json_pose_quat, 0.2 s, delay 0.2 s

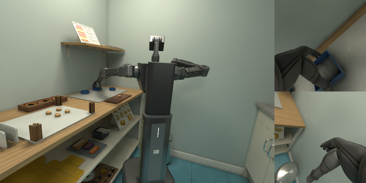R 406 -287 226, 0 0 -100, 100 0 0, 81, tips 13 -10 103, 18 89 104, 3 90 105, -11 90 102, -24 88 86. L 664 502 38, 1 1 -100, -54 -84 -1, 81, tips 13 11 103, 20 -88 105, 5 -89 105, -8 -34 55, -18 -32 50. Base. Camera -1131 397 406, 95 -21 -22, -20 -98 6
{"right": {"position": [0.406, -0.287, 0.226], "rotation": [0.001, -0.707, -0.707, 0.000], "gripper": 0.081, "thumb": [0.013, -0.010, 0.103], "index": [0.018, 0.089, 0.104], "middle": [0.003, 0.090, 0.105], "ring": [-0.011, 0.090, 0.102], "little": [-0.024, 0.088, 0.086]}, "left": {"position": [0.664, 0.502, 0.038], "rotation": [0.006, -0.959, 0.284, -0.002], "gripper": 0.081, "thumb": [0.013, 0.011, 0.103], "index": [0.020, -0.088, 0.105], "middle": [0.005, -0.089, 0.105], "ring": [-0.008, -0.034, 0.055], "little": [-0.018, -0.032, 0.050]}, "base": [0.000, 0.000, 0.000]}

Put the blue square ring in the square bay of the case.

{"left": {"position": [0.664, 0.501, 0.039], "gripper": 0.063, "thumb": [0.013, 0.005, 0.105], "index": [0.020, -0.087, 0.105], "middle": [0.005, -0.080, 0.105], "little": [-0.017, -0.033, 0.049]}}
